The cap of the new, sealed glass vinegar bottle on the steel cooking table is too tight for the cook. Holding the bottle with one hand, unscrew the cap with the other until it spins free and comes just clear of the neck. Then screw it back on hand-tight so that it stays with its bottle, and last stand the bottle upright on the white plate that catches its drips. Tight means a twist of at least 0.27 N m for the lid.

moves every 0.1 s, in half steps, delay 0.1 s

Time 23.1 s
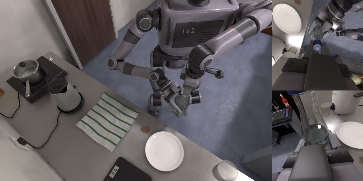C556 R551686349562537431426500433067e458681425 L547652352500600500537500593030e608587389

L499478501
R500496503500498500500 L500482500
L500490500
hold
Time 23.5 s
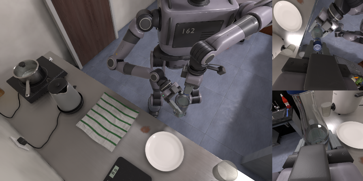C556 R551686349562538431426500433067e458680425 L547649352500600501535500594030e608585389

hold
hold
hold
hold
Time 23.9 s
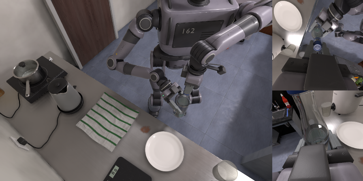C556 R551686349562538431426500433067e458680425 L547649352500600500535500594030e608585390

hold
hold
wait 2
L500502500
L500506500
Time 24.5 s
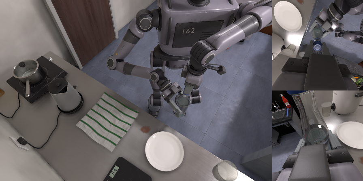C556 R551686349562538432426500433067e458680425 L547649352500600500535500594030e608585389

L501510501
L501514501
L500512500
L500508500
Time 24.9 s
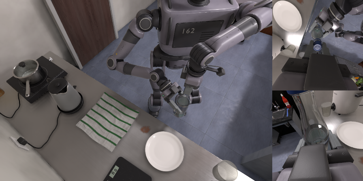C556 R551686349562538432426500433067e458680425 L547652352500600500535500594030e608586389

hold
hold
L500498503
hold
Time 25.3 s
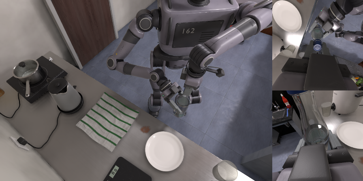C556 R551686349562538432426500433067e458680425 L547652352500600500535500594030e608587389

L500504500
L500508500
L500508500
L500504503500502500500
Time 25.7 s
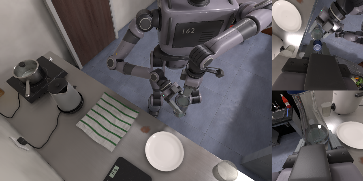C556 R551686349562538432426500433067e458680425 L547653352500600500535500594030e608587389

L500502503499514501500
L499502501499530501500
R500494500 L499500501500552503500
L499500501500572503500
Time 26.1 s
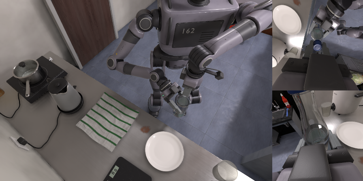C556 R550686349562537431426500433067e458680425 L547654352501600500550500586030e608587388

L500502503500588503500
L500502503501598501500
L500502503503602503500
L500502503503602503500
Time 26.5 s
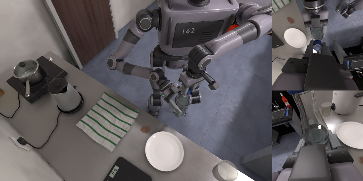C556 R550686349562538431426500433067e458680425 L547654352501600499594499535030e610590386

L500502503503602503500
L500500503503602503500
L500502503504604502500
L501502504504604502500
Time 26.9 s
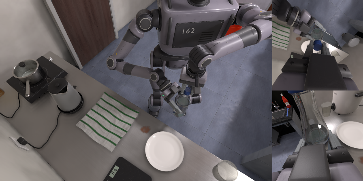C556 R551686349562538432426500433067e458680425 L547654352500600499587499451030e613595383

L500502506504602502500
L501502504503602500500
L501502504504602499500
L501502504504604499500
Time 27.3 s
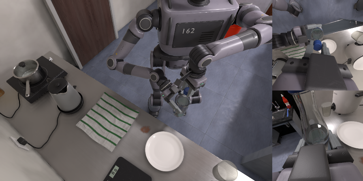C556 R551686349563537432426501433067e458680425 L547654352500600498527498404030e614599381

L501502504504604499500
L503502503504604499500
L503502503503602497500e496508498
L503502503503602497500
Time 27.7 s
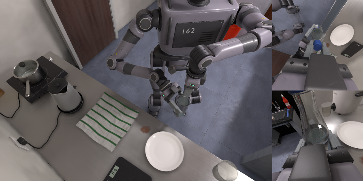C556 R551686349563537432426501433067e458680425 L547654352499600499452498412030e614602380

L503502503503604497500
L503502503503604497500
L503502503500602497500
L503502503500600497500
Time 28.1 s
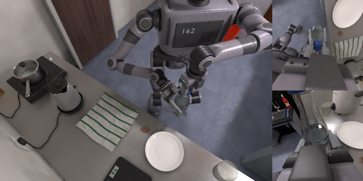C556 R551686349563537432426501433067e458680425 L547654352498600500407498463030e615604380

L503502503502592496500
R499494501 L501502501500578497500
L501502501500558497500
L501500501500542497500
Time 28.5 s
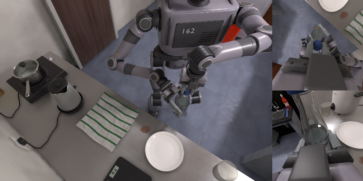C556 R550686349562537431425500433067e458681425 L547654352498600500404498529030e615606379

L501500501500530497500
L501502501500520497500
hold
hold
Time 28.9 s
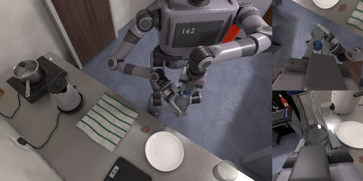C556 R550686348561538430425500434067e459681425 L547654352499600500409499541030e614607379

L501500501499504499535
hold
hold
hold
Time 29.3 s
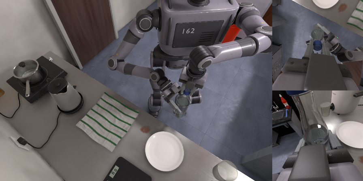C556 R550686349561537430425500434067e459681425 L547654352499600500409499542038e614607379

hold
hold
hold
L500492500
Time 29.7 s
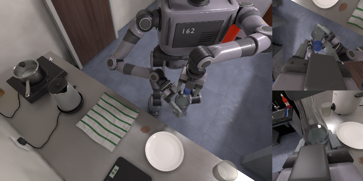C556 R550686349562538432426500433067e458680425 L547655352500600500410500543065e614607379

R500496500 L501484501
R495496491500504500500 L504476504
R487496477500506500500 L509468510
R474496453499512499500 L519464521
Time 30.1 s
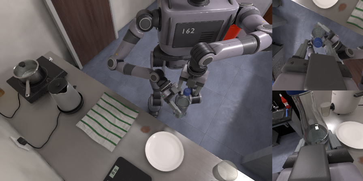C556 R550686347561538431425500434067e458680425 L548651353500600500410500543065e614605379

R463496431499516499500 L527466530
R456494416500520500500 L532474536
R450494405500524500500 L533484537
R448496404499526501500 L525490528
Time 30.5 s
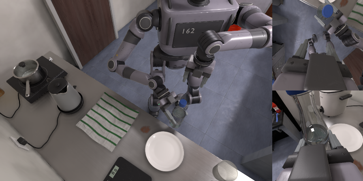C556 R541686331552538423417501444067e459680420 L554644359500600500410500543065e621601379

R450498405499524501500 L516494518
R452498411499520499500
R456502418500516500500 L503498503
R464506436500510500500
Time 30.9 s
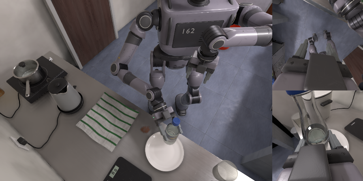C556 R530687308537538415408500460067e465678410 L557643363500600500410500543065e626600379

R471506450
R482502468 L500500503
R490498482
R497496494499500501500
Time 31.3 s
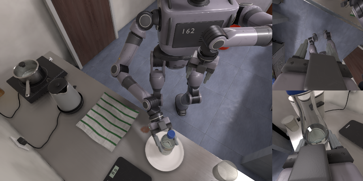C556 R525689300536538414408501462067e466676406 L557643363500600500410500543065e626600379

hold
hold
hold
R499494501
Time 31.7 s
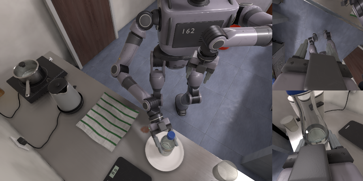C556 R525689299535538414408500462067e466676405 L557643363500600500410500543065e626600379

hold
hold
L500498503
hold
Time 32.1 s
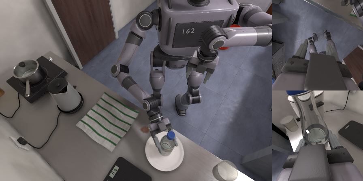C556 R525689299535538414408500462067e466676405 L557643363500600500410500543065e626600379

hold
hold
R500498503
R500502503
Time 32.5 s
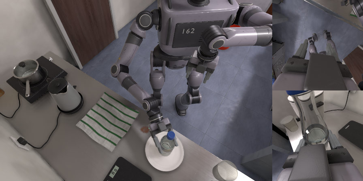C556 R525690299535537414408500462067e466676405 L557643363500600500410500543065e626600379

R501506501
R501510501e510510505
R500512503
R500510503
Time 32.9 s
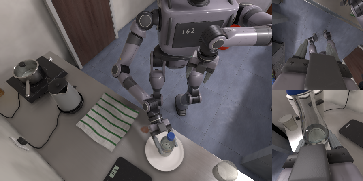C556 R525693299535538414408500462067e467678407 L557643363500600500410500543065e626600379

R501506501
R501502501
hold
R500498503
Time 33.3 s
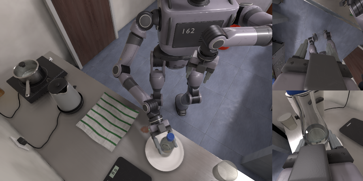C556 R525694299535537414408500462067e468678407 L557643363500600500410500543065e626600379

hold
hold
R500502500500500500527
hold
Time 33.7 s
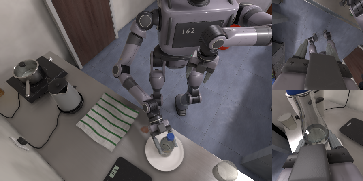C556 R525694299535537414408500462067e468678407 L557643363500600500410500543065e626600379

hold
hold
hold
hold
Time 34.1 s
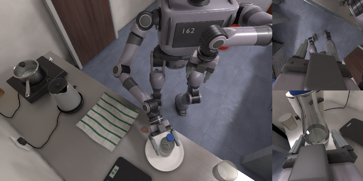C556 R525694299536537414408500462094e468678407 L557643363500600500410500543065e626600379

R497502505
R495498512
R489494523
R482490537
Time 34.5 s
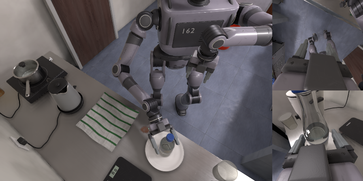C556 R524694302535537414408500462094e466678409 L557643363500600500410500543065e626600379

R477486553
R472482565
R472484565
R476486557
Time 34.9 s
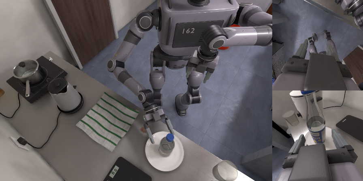C556 R519690315535537414408500462094e457677419 L557643363500600500410500543065e626600379

R481488544
R487492528
R494496514
hold
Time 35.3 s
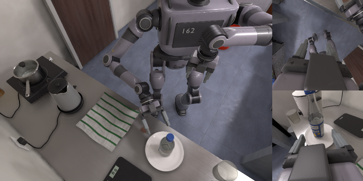C556 R516688322536537414408500462094e452675425 L557643363500600500410500543065e626600379

R499500501
hold
hold
hold
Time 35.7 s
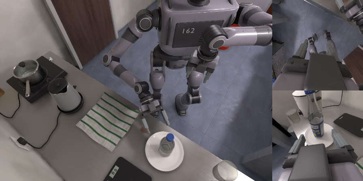C556 R516688322536537414408500462094e452675425 L557643363500600500410500543065e626600379

hold
hold
hold
hold
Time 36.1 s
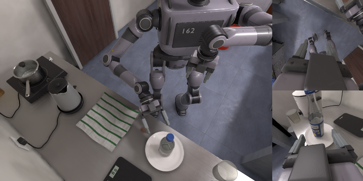C556 R516688322536537414408500462094e452675425 L557643363500600500410500543065e626600379

done
